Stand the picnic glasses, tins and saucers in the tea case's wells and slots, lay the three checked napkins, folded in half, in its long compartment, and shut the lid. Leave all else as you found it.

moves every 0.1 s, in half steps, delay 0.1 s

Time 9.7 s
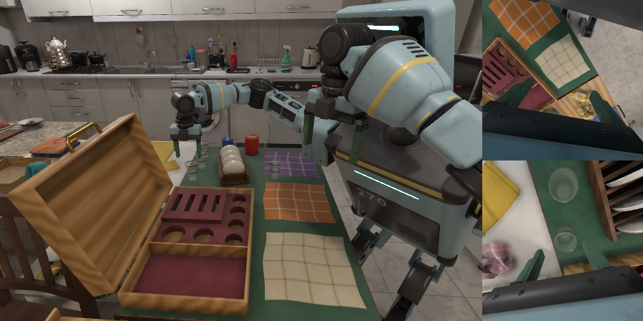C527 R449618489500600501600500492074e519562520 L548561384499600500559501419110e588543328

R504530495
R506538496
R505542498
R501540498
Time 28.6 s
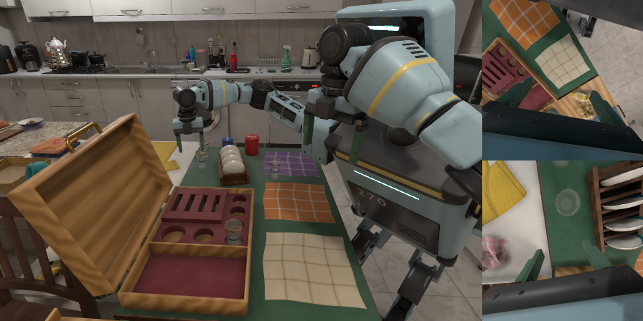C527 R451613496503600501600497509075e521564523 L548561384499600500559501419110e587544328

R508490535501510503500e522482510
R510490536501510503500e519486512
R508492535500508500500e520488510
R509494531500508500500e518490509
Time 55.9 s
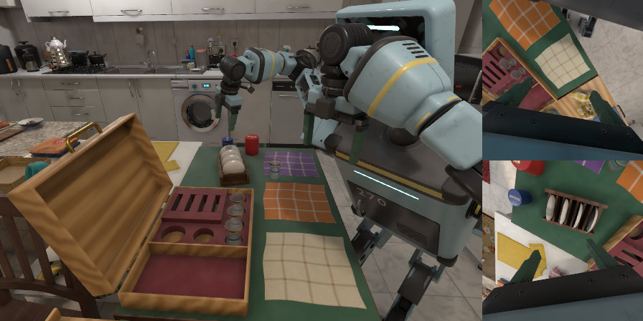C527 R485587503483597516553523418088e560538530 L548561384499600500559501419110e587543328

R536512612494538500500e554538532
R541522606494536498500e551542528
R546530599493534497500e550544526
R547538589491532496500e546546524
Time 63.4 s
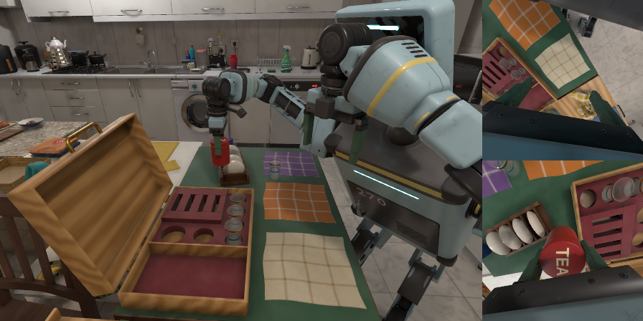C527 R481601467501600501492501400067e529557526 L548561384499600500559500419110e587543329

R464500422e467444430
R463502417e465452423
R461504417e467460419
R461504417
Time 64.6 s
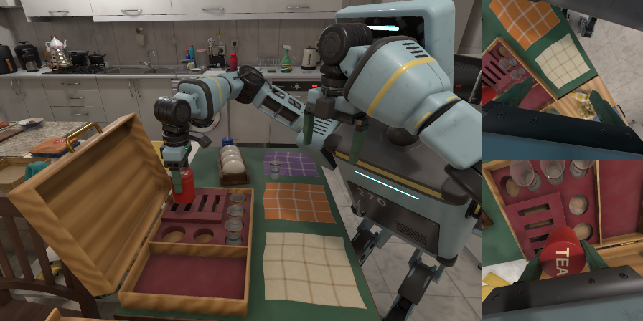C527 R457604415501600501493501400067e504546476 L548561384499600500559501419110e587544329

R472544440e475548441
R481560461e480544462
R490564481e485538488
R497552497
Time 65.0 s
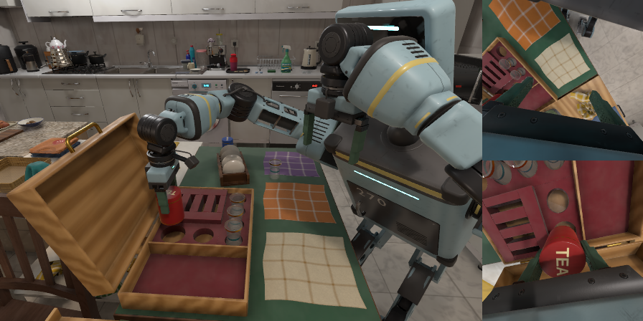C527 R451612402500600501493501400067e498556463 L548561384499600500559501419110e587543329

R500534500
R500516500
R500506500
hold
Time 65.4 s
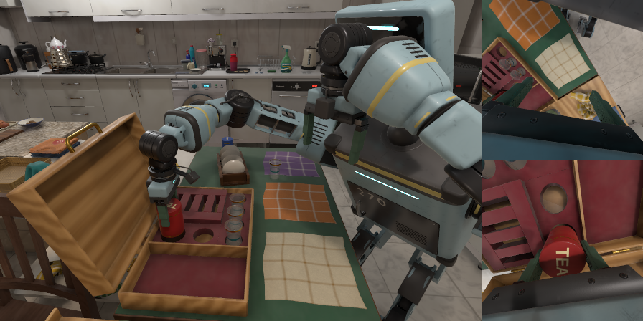C527 R450621402500600500493500400067e497560463 L548561384499600500559501419110e587544329

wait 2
R500500500
R500504500
R500510500
R500514500
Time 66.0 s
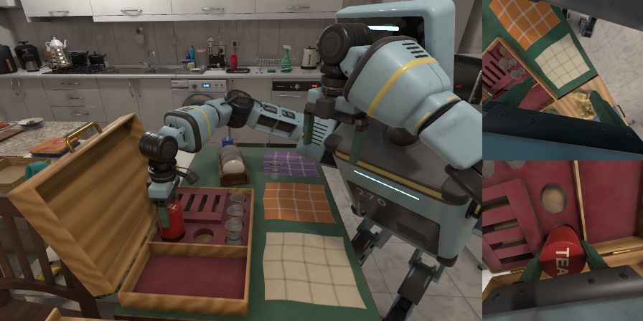C527 R450621402500600500493500400067e497560463 L548561384499600500559501419110e587543328

R498518499
R498520499
R500522500
R502522501
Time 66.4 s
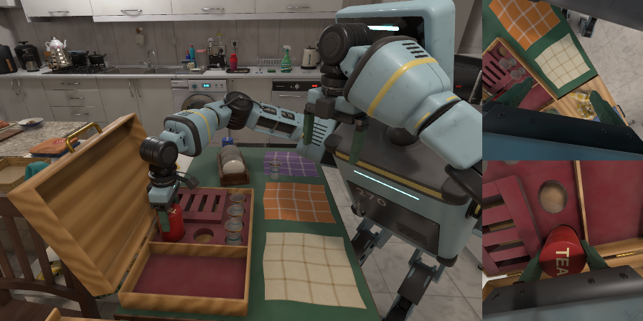C527 R450625401500600500493500400067e496562463 L548561384499600500559501419110e587544328

R500520500
R500516500
R500510500
R500506500
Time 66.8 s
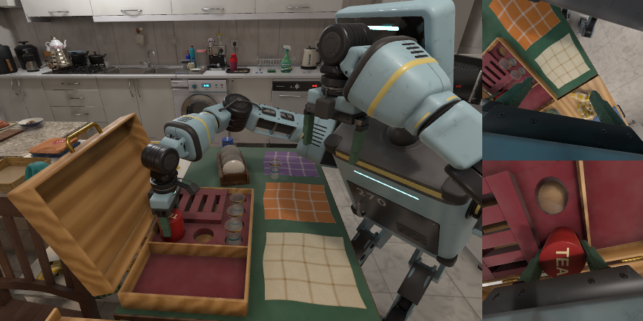C527 R450630401500600500493500400067e496564463 L548561384499600500559501419110e587544328

hold
hold
R500502500500500500515
hold
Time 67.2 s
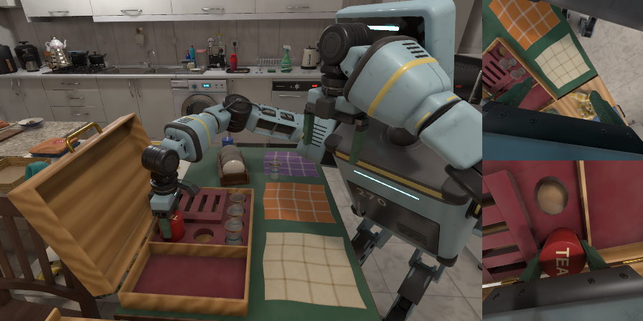C527 R450630401500600500493500400067e496564463 L548561384499600500559501419110e587543328

hold
hold
R500496500
R500486500
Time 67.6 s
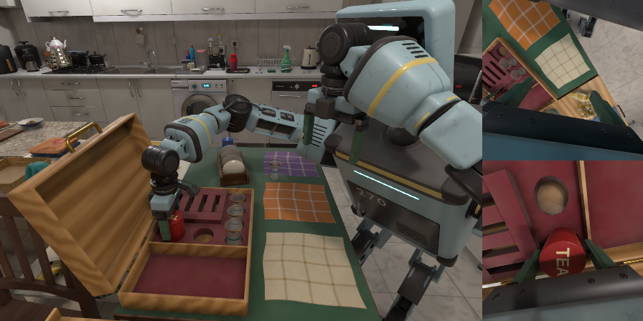C527 R450631401500600500493500400082e495564463 L548561384499600500559501419110e587544328

R500468500
R500450500
R503432503
R508422512
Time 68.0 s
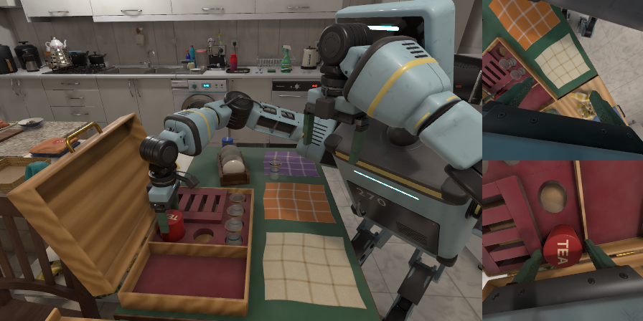C527 R450622402500600500493500400082e496561463 L548561384499600500559501419110e587544328

R519428529498500499497
R533448549
R540468564500500500500
R543480572
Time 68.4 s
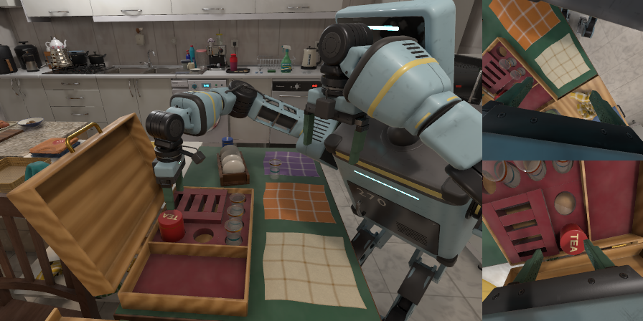C527 R455609409500600499493499400079e499555471 L548561384499600500559501419110e587544328

R547488574
R549490574e518512586
R544490568501500498496
R538492562
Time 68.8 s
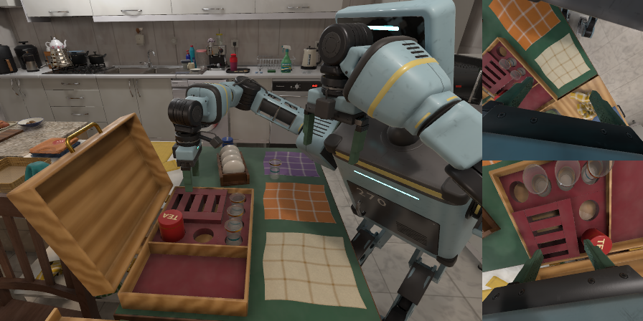C527 R466606425500600500493500400075e503554490 L548561384499600500559501419110e587544328

R531494548
R520496531
R511498517
R504500506
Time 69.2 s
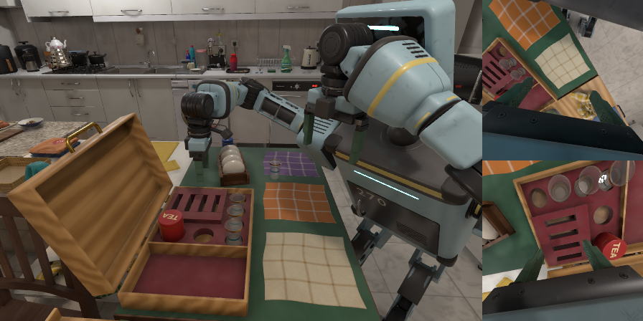C527 R471605434500600500493500400075e507557502 L548561384499600500559501419110e587544328

hold
R500500500
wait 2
R499500502
R496498505502500501500
R494498510
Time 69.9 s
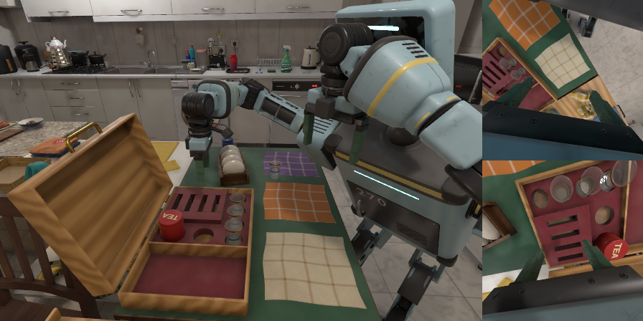C527 R472605435500600500493500400075e508558502 L548561384499600500559501419110e587544328

R492498514501498503500e507492505
R488496519503498503500e509488505
R488494521505498504500e509486505
R486494527506498502500e510484506
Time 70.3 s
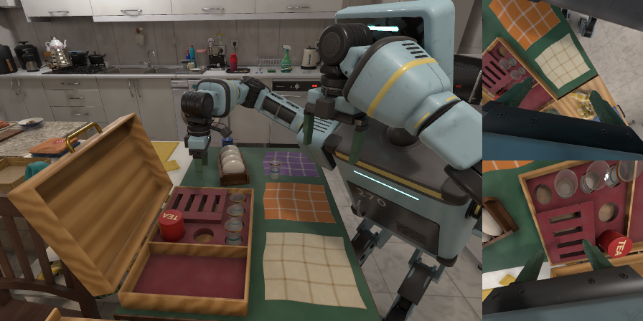C527 R470604438499600502494501400075e509556503 L548561384499600500559501419110e587544329

R483494534506498502500e514482508
R481492538505496504500e517482511
R479490543505496504500e518482513
R479488550505498504500e518482513
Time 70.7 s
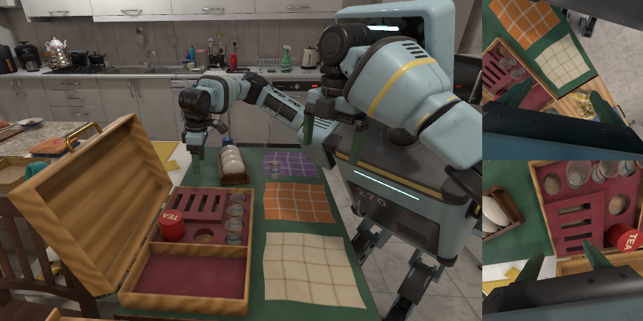C527 R466603444497600505496505400075e512553505 L548561384499600500559501419110e587544328

R479488556506498502500e523480517
R480488563506498502500e525480518
R480486569507500505500e528482521
R482484575507500505500e530482522
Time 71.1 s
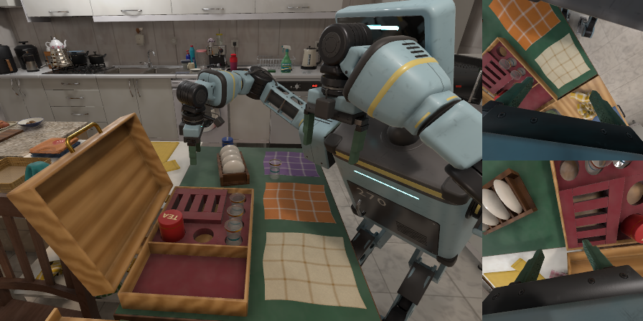C527 R462600456494599509497508400075e516549509 L548561384499600500559501419110e587543328

R484484580506500502500e532482523
R487486585504500501500e534484524
R491488591504502501500e535488526
R494490594504502501500e537490527
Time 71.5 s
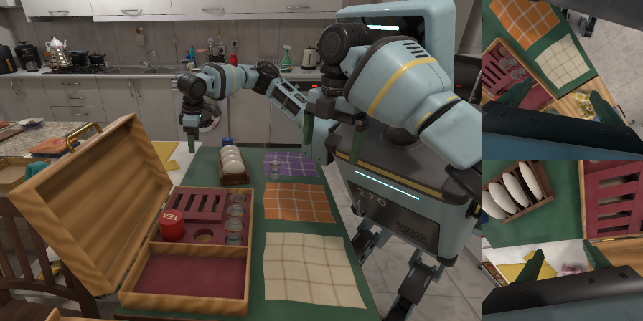C527 R458597474492599512497512401075e523546514 L548561384499600500559501419110e587544328

R499490598504502501500e539490528
R504494600e539494528
R508496602503502499500e538498530
R515502602501502498500e538502530
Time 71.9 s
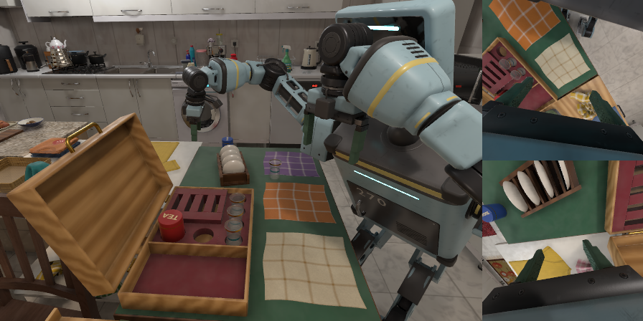C527 R458595495491599513496513401075e532544521 L548561384499600500559501419110e587544328

R519506601501504498500e541504528
R525510597499504497500e539508528
R527514592497502497500e539510528
R530520589497502497500e537512527
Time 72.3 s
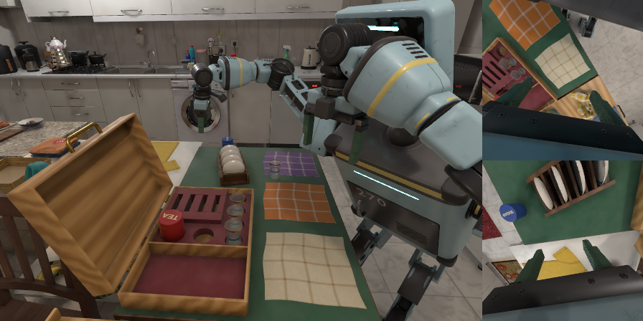C527 R462596516493599513494512401075e541545527 L548561384499600500559501419110e587544329

R532524583497502497500
R534526579495502496500
R534528573495502496500
R535530565495502496500
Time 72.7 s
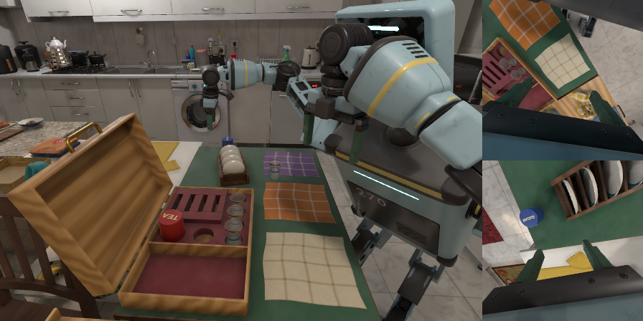C527 R469601535495599509493509401075e548549533 L548561384499600500559501419110e587544328

R534532558494500498500
R533532549494500498500e524522520
R530530544495500496500e521522517
R529528537497500497500e517516513
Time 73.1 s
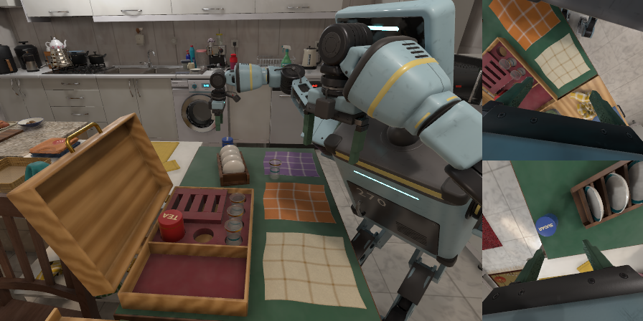C527 R476608547497600504492504400075e554553537 L548561384499600500559501419110e587544328

R525526531497500497500e517516511
R520522525496500499500
R516518519496500499500
R512514513
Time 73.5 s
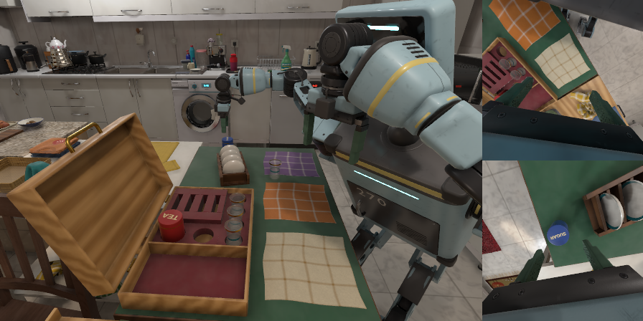C527 R482614554499600501493501400075e558556540 L548561384499600500559501419110e588543328

R508510507
hold
hold
hold
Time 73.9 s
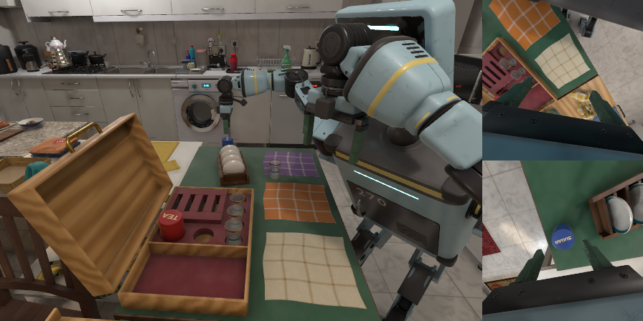C527 R484616556500600500492500400075e559557540 L548561384499600500559501419110e587543328

R500506500
R499514502
R499526502498500499500
R501536503
R501548503
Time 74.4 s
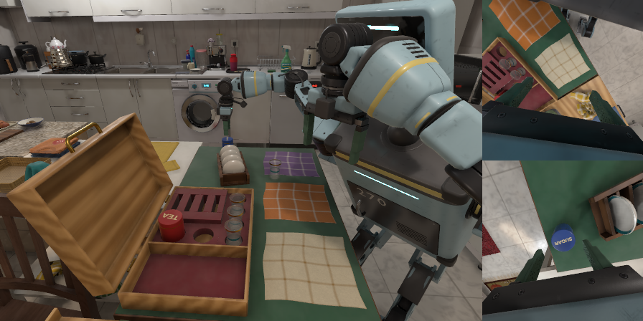C527 R484619556500600500492500400075e559558541 L548561384499600500559501419110e587543328

R499552502
R498550499
R500542500
R500530500
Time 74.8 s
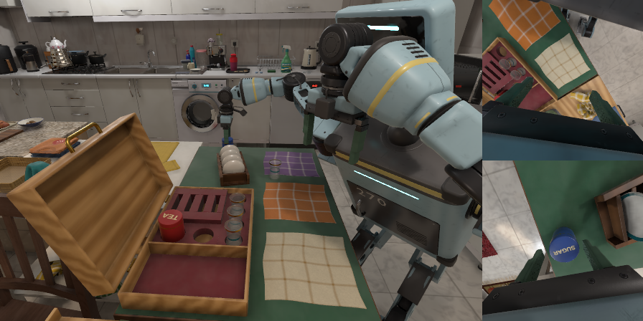C527 R484630557500600499492499400075e558561542 L548561384499600500559501419110e587543328

R500518500
R500508500
hold
hold
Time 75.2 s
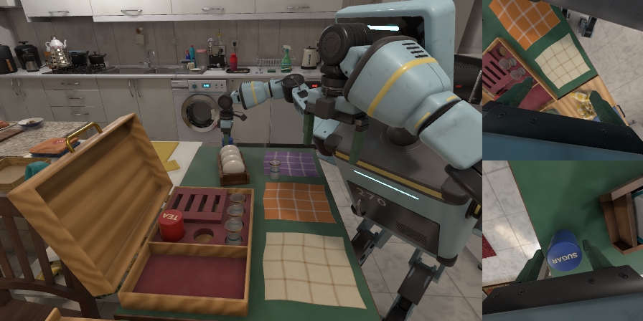C527 R484634557500600499492499400075e557562542 L548561384499600500559501419110e587543328

R500500500502500501494
hold
hold
R500500500500500500494
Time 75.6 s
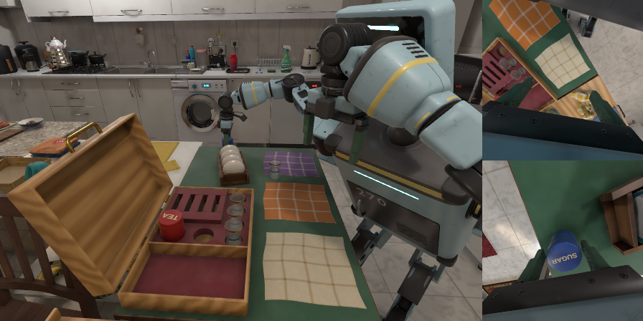C527 R484634557500600500492500400069e558562542 L548561384499600500559501419110e587543328

hold
R500500500498500499494
hold
R500500500500500500494
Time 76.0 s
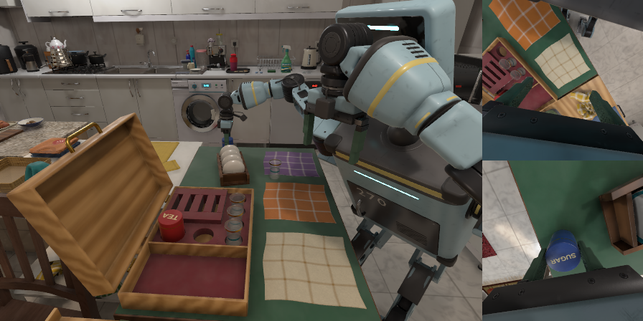C527 R484634557500600500492500400057e558562542 L548561384499600500559501419110e587543328

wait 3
R500500500500500500494
hold
hold
R500490500
R500476500
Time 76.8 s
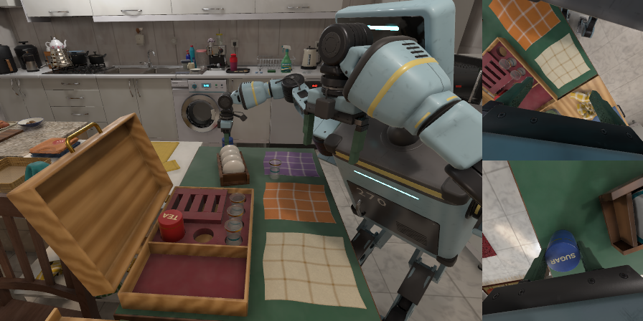C527 R484634557500600500492500400055e558562542 L548561384499600500559501419110e587543328

R502456501
R500436500
R500420500
R501412498
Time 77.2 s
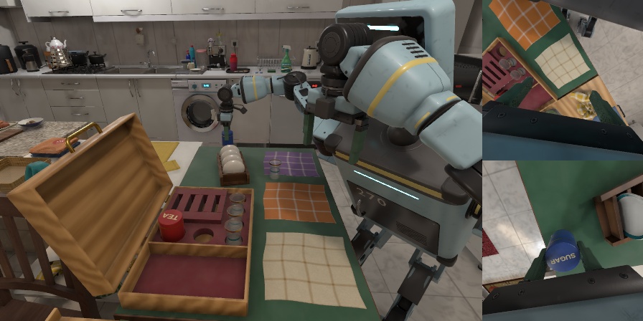C527 R484625557500600500493500400055e559560541 L548561384499600500559501419110e587543328

R499412487
R494420472
R486444447
R481470426
